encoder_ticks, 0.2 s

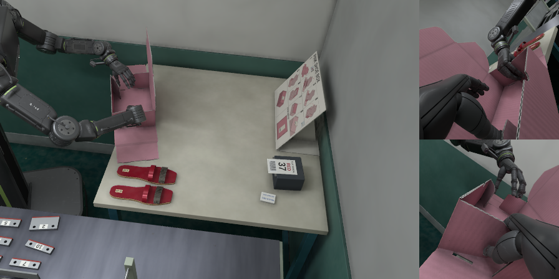R joints 47 31 -58 66 104 -66 -66, 520 -104 833, -17 22 -96, 16 97 20, 0, tips 9 38 103, 17 44 106, 3 50 107, -11 39 102, -24 41 92. L joints 23 32 -33 100 71 -46 -36, 522 71 897, 23 -36 -91, -47 77 -43, 81, tips 12 9 104, 18 -89 104, 3 -89 105, -10 -90 102, -24 -88 86. Torso joints 759. Base. Camera 477 -1431 2045, 22 67 -71, 97 -25 6
2583,2399,1393,2795,3231,1297,1299,0,9,38,103,17,44,106,3,50,107,-11,39,102,-24,41,92,2309,2415,1674,3182,2854,1528,1642,81,12,9,104,18,-89,104,3,-89,105,-10,-90,102,-24,-88,86,759,0,0,2048

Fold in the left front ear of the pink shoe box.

2589,2375,1391,2736,3249,1266,1286,0,19,76,75,16,19,92,4,33,98,-11,39,102,-23,41,92,2348,2408,1685,3162,2831,1510,1695,81,13,9,104,18,-89,104,3,-89,105,-11,-90,102,-24,-88,86,759,0,0,2048
